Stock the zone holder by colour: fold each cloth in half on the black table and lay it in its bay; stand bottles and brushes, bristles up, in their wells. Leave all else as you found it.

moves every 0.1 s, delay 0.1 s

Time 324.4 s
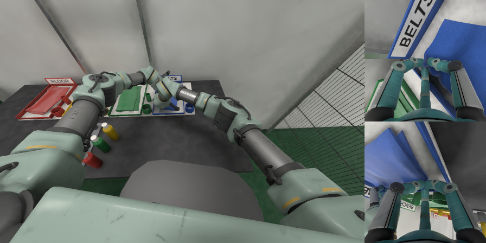C552 R467632380469587539418496443001t500491644i506502642m492504644e541577313 L464632431507574566591523464006t500513645i507496643m490494645e433565330 E508552

R500497498t500507497i491496495m512494493 L501495499t500496499i497502499m506504497
R500496497t500504498i495498497m508496495 L501495498t500498499i499501500m504502498
R500495497t500496501i504503502m499501500 L502494498t500503500i505497501m498499500
Rt500490502i511508503m492505502 L501493498t500507501i510495502m493496501
R500495497t500491502i510507503m493505502 L501493498i509495502
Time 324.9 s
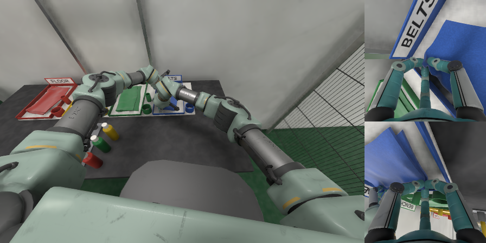C552 R467631379469587539418496443006t500488645i508503643m490505645e541577313 L464631432507574566591523464010t500515645i510494644m489493645e433564330 E508552

R501495497t500488502i512508503m489507502 L501493498t500509501i510495502m490495501
R501494497t500495501i506504501m494503501 L501492497t500505501i505497501m495497501
R501493497t500495500i505503500m495503500 L501491496t500504501i504497501m494497501
R501491496i503502500m497502500 L501490496t500502500i503498500
R501488496 L501487495
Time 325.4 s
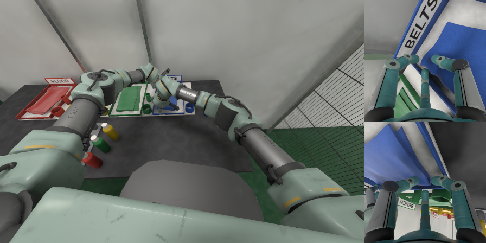C552 R467630379469587539418496443032t500476647i520512646m479512646e542576313 L464629432507574566591523464032t500524647i520488647m479488647e432562330 E508552

R502486495t500498500i502501500m498501500 L501485494t500502500i502499500
R502484495 L502483493
R502482495i502501500m499501500 L502483492t500502500i501499500m499499500
R501482494t500499500 L502482492
R501481494m499500500 L502482491i501500500
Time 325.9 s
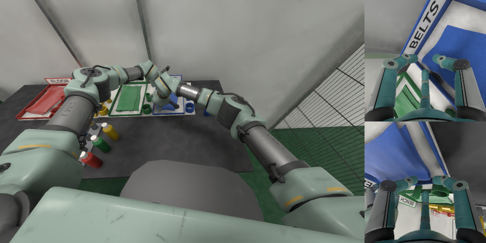C552 R467625377469587539418496443037t500473647i523513646m477513647e544572314 L464624430507574567591523465037t500527647i523486647m477487647e429558330 E508552

R502481493m499500500 L502482491i501500500
R505480492t500499500 L503481490i501500500m499500500
R509479491 L504480490
R513478491i501500500m499501500 L505480489t500501500m499499500
R515479490 L507479489
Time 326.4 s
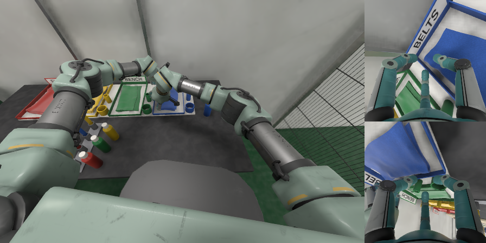C552 R469617375469587539418496443039t500472647i524514646m476514647e549568316 L465617428507574567591523465039t500527647i524486647m476486647e425552329 E508552

R516480490t500499500 L506481489i501499500
R514482491 L506483490
R513485492 L504487491
L503490493
hold
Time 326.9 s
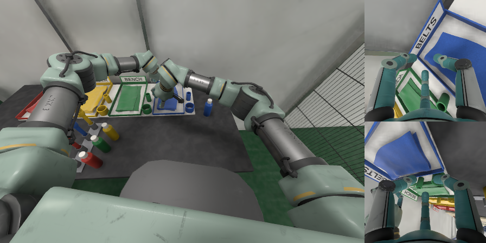C552 R473611372469587539418496443041t500471647i525514646m475514647e554565317 L467611425507574567591523465041t500528647i525485647m476486647e423548329 E508552

R502497498
L501498498
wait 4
L502498499
hold
hold
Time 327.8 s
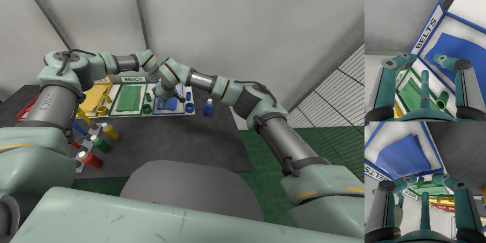C552 R474610372469587539418496443041t500471647i525514646m475514647e556565317 L467610424507574566591523465041t500528647i525485647m476486647e423547329 E508552

hold
hold
R500502501t500502499i497499499m503498499 L501502500t500498499i497502499m503502499
R498506505501500501500t500508497i490495496m510494496 L502506502t500492498i491505497m510506496
R497511509t500504500i496498500m504498500 L503511503500500501500t500495500i496503500m505503500
R496514511501500502500t500502501m502499501 L504514504t500497501i498502501m503502501
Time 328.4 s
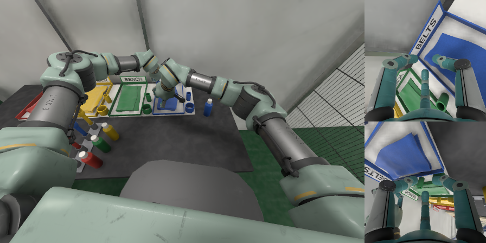C552 R474612373469586540418496443028t500477645i519511644m482511645e554566317 L468612425507574566591523464028t500523646i519489645m482489645e424549329 E508552

R496515512t500501502i500500502m500500502 L504515505t500498501i499501502m501501502
R496516512501500502500t500503501i498499501m503498501 L504516505501499501500t500496500i497502500m504502500
R496516512t500504500i497498500m504498500 L504517505t500495500i495502500m505503500
R496517511502500501500t500505500i496498500m504497500 L502517505t500495500i495503500m505503500
R497518510502500501500t500505500i496498500m504497500 L503517505500500501500t500495500i496502500m504503500
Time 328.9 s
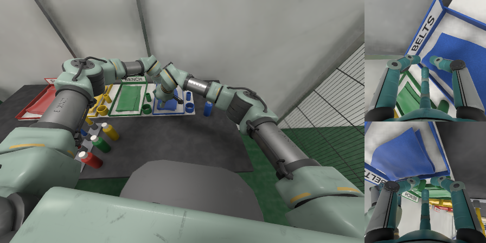C552 R472619379467585540418495443023t500480647i517510646m484510647e550571316 L469619428506574567591524465019t500518647i516491647m486492647e429554331 E508552

R497517509502500502500t500505500i496498500m504497500 L502516504500500501500t500495500i495503500m505503500
R497516507t500505500i496497500m505498500 L502515503t500495500i495503500m505503500
R498515505t500505500i496497500m505498500 L502515503t500495500i495503500m505503500
R498514503t500505500i496497500m505497500 L500514502t500495500i495503500m505503500
R499514501t500505500i496498500m505497500 L499514502t500495500i495503500m505503500
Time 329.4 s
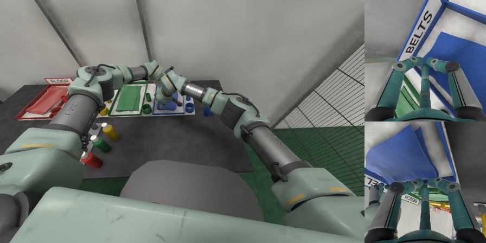C552 R470626382465584541418494443009t500488647i512506647m490506647e546575314 L469626430505574567590525465004t500510647i509495647m492496647e434560331 E508552

R499513500t500505500i496498500m505497500 L498513501t500495500i495503500
R500513500t500505500i495498500m505497500 L498513501t500498499i496502498m504502498
R499513499t500505500i495497500 L497513500t500495498i494504497m507504496
R500512499i495497500m503498499 L497511500i493504497m508504496
R500509499t500505498i494496497m507495496 L497509500t500495498i494503497m507504496
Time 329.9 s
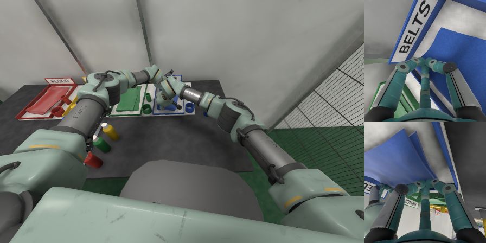C552 R469632383465584541418494443000t500493648i507504648m493504648e544579313 L468632432505574567590525465000t500508647i507496648m494497648e437565331 E508552

R500507499t500509495i490494493m512492493 L497506499t500492496i490506494m511507494
Rt500517490i481489486m522487485 L498503500t500484491i480511486m521512485
Rt500524485i473484478m530483476 L498501500t500477485i473515477m529516476
R501500497t500523485 L499500500
L499500501t500479486
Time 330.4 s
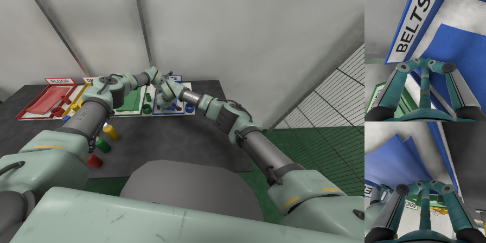C552 R469634383465584542418494443000t500495647i505503646m495504648e543580313 L467634433505574567590525465000t500506646i506497647m496497647e439567331 E508552

L500499501
R501499497m529483476 L500499501
hold
hold
hold
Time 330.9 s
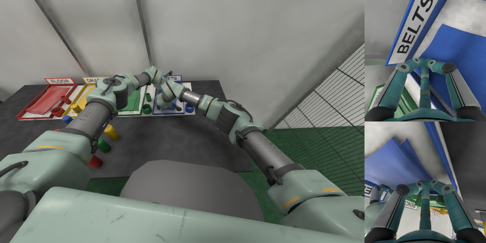C552 R469634383465584542418495443000t500495647i505503646m495504648e544580313 L466634435505574567590525465000t500506646i506497647m496497647e442568331 E508552

hold
R501496498 L500495496
R501493497m528483476 L500492496i474515479m527516478
R501488497t500516490i480488485m522487483 L500487495t500485491i480511485m521512484
R501485497t500505496i492495495m508494493 L500484495t500496497i492504495m507505494
R501482497t500496499i502501499m497501498 L501481494t500503500i502498499m497499499
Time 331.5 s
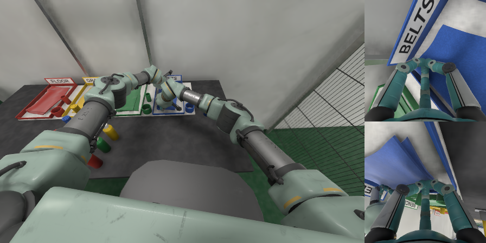C552 R469631382465584541418494443000t500494647i506503647m495503648e545578313 L466632434505574567590525465000t500507646i506497647m495497647e440566331 E508552

R502480496t500497500i502501500m497501499 L502480493t500504500i503498500m496498499
R503478494t500494500i506504500m494503500 L501478491t500506500i505496500m494497500
R504477492t500496500i504502500m496502500 L501478489t500504500i503498500m496498500
R506475488t500492500i507504500m493504500 L501476487t500507500i506496500m493496500
R509472485t500497500i503502500m497502500 L502474485t500504500i504498500m496498500
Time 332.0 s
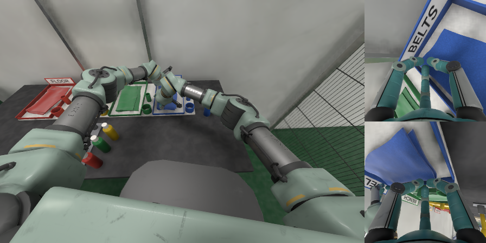C552 R470624380465584542418495443011t500486647i512506646m488506646e548574314 L466624432505574567590525465011t500514646i511493646m488494646e433559331 E508552

R512470482t500493500i507504500m493504500 L502472484t500507500i507496500m493496500
R513469480t500497500i504502500m497502500 L502473482t500504500i504498500m496498500
R513470480t500492500i507504500m493505500 L502474482t500508500i507496500m493496500
R513472480t500496500i503502500m497502500 L502475483t500504500i504498500m496498500
R511476482t500491500i507505500m492504500 L502479485t500508500i507496500m493496500
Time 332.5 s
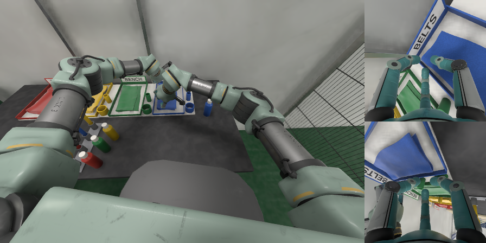C552 R475612373465584542418495443029t500477647i519511646m481511646e558569316 L467614426505574567590525465030t500523646i519489646m480489646e426550330 E508552

R510480485t500494500m494503500 L502482487
R507487490 L501488491
R505492494 Li502499500
hold
R501498498 L501498498
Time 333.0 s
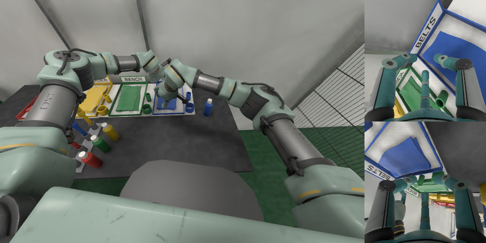C552 R477607370465584542418495443041t500471647i524515646m475514647e562566317 L467610423505574567590525465041t500529646i524486646m475486646e423546329 E508552

hold
hold
R506495498499498499500t500499500i501500500m499501500 L499493495498500501500i501499500m499499500
R511491497497497497500t500498500i502501500 L496488493496501501500t500501500i502499500
R519487497496496495500m499501500 L492483489495502502500m499499500
R524485496495496494500t500498500i502501500m498501500 L490481485494503502500t500502500m498499500
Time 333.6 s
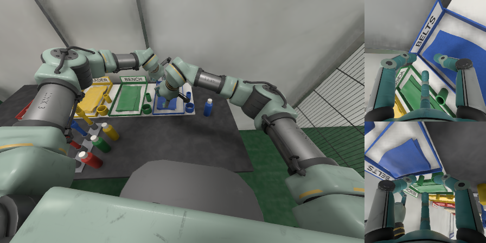C552 R479606369466585539419495441044t500470647i526515646m474515647e562565317 L466608422505576565590525464043t500529646i526485646m475485646e423545329 E508552

R528485496495496494500 L487480481494503502500m499499500
R530484496495495494500t500498500i502501500m498501500 L485480478493502501500t500502500i501499500m498499500
R532486497495495494500 L483482475493502501500t500501500
R533488498495495494500t500498500i502501500m498501500 L482485473493502501500t500502500i502499500
R535492499494495494500 L481488471492503502500t500501500
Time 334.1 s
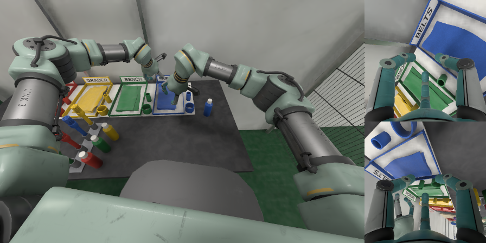C552 R492601368472591531423498436049t500467647i528517646m472516647e570556317 L460601413506582557588523459048t500532646i527484646m472484646e414537325 E508552

R537493500493494493500t500498500i502501500m498501500 L480490468491503502500t500502500i502499500m498499500
R540495501493494492500t500498500 L477492462489504503500
R543496502493494491500t500497500i503501500m498501500 L475492455489504503500t500502500i502499500m498499500
R544497502493494491500i502501500m498501500 L472493449489504503500
R545496502492494491500t500497500i503501500m497502500 L470493444489504502500t500502500i502499500m498499500
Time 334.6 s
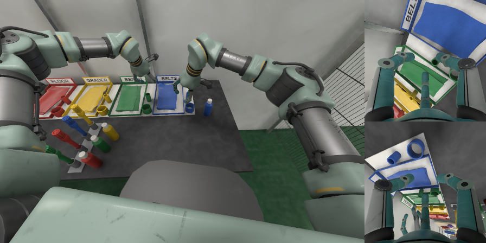C552 R507599369480596520428500430056t500464647i531518646m469518647e576549316 L450598398505589545585520451053t500534646i530483647m470483647e402532317 E508552

R544497501492493491500m498501500 L469494441488504502500
R543497501493493491500t500498500i502501500m498502500 L468495439488504502500t500502500i502499500m498499500
R539498501493493491500 L468495438488504503500
R536498502493494492500t500498500i501501500m498501500 L468495438488504503500t500502500i502499500m498499500e468493468
R531499501494495493500t500499500i501501500 L469496440488504503500e471494469
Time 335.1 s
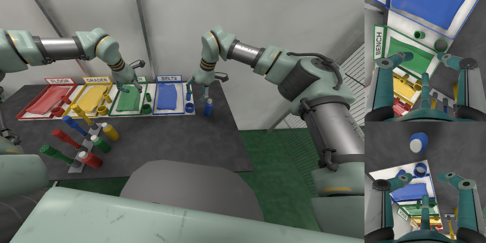C552 R524599370491599508435500424062t500461647i533519646m467520647e580544315 L437597374505595531582514444058t500537646i532482647m468482647e387528305 E508552

R528501501496496495500t500499500i501501500 L471497443488504503500t500502500i502499500m498499500
R526503501497497496500t500499500i501501500 L474497448488504502500
R524505501497498497500i501501500m499501500 L476498453489504503500m499499500
R522507501497498497500t500499500 L478499458490503502500t500501500
R519508501497498497500t500499500i501501500m499501500 L479501462492503502500t500501500i501499500m499499500e483512480
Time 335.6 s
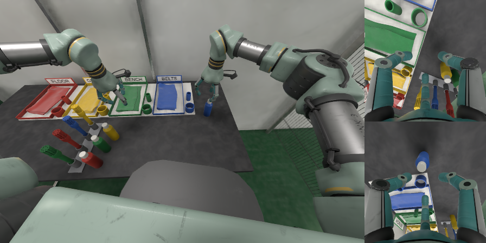C552 R534601371496600503439500421064t500460647i535520646m465520647e582542314 L426597353503599516578508438062t500539646i534481647m466481647e377528293 E508552

R515507501498498497500 L480503464493502501500
R511506501498498497500 L481506465494502502500t500501500i501499500
R507503500i501500500 L482508466495502502500
L483509468495502502500t500501500i501500500m499499500e486517482
L485510471495502501500
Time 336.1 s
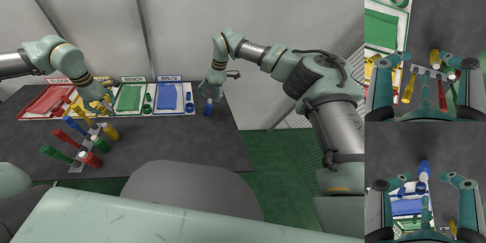C552 R539603372499600500441500419066t500459647i535521646m465521647e581543314 L418599339501600508576504435064t500540646i535480647m465480647e369534283 E508552

L487510474494502501500t500501500i501500500
L489508480494502501500m499500500
L492507484495502501500
L496504490496501501500
hold
